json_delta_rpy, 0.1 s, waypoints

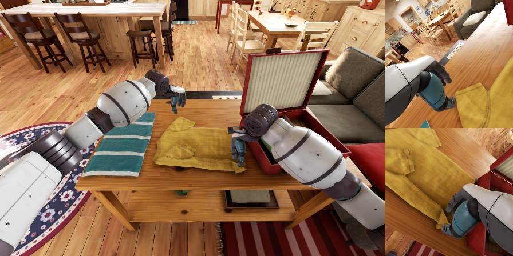R 613 -204 835, -41 0 -91, 91 2 -41, 38, tips 22 29 153, 30 87 155, 6 87 155. L 930 76 877, 4 -1 -100, -89 44 -4, 45, tips 21 -25 153, 30 -91 155, 6 -91 154. Base. Head 0 45. Camera 196 0 1448, 71 0 -71, 0 -100 0

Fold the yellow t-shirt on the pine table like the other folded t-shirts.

{"right": {"position": {"x": 0.0, "y": 2.0, "z": 0.0}, "rotation": {"roll": 0.0, "pitch": -1.5, "yaw": 0.0}, "grip": 0.33, "thumb": {"thumb_x": 0.0, "thumb_y": -2.0, "thumb_z": 0.0}, "index": {"index_x": 0.0, "index_y": 2.0, "index_z": 0.0}, "middle": {"middle_x": 0.0, "middle_y": 2.0, "middle_z": 0.0}}, "left": {"position": {"x": -0.5, "y": 0.0, "z": -0.5}, "thumb": {"thumb_x": 0.1, "thumb_y": 0.6, "thumb_z": 0.1}, "index": {"index_x": 0.0, "index_y": 0.1, "index_z": -0.8}, "middle": {"middle_x": 0.0, "middle_y": -0.2, "middle_z": 0.1}}, "base": {"forward": -0.3, "left": 0.3, "turn_left": 0.0}, "head": {"pan": 0.2, "tilt": 0.0}}
